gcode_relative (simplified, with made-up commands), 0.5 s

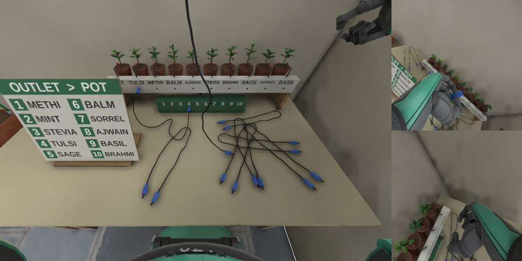R 597 -406 370, 46 52 -72, 9 -84 -54, 14, tips 17 27 106, 17 68 108, 6 43 74, -10 40 66, -21 39 60. L 434 5 607, 49 -72 -49, -68 -67 30, 0, tips 19 -38 105, 19 -60 107, 7 -45 62, -10 -43 55, -22 -42 51. Base. Head 0 43. Camera 136 0 491, 64 0 -77, 0 -100 0

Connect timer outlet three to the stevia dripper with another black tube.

T1 G91 G1 X-14.4 Y11.0 Z-5.9 A-1.0 B-0.2 C-0.2 S14.3
T2 G91 G1 X-11.2 Y97.0 Z-53.6 A7.0 B4.3 C6.4 S0.0
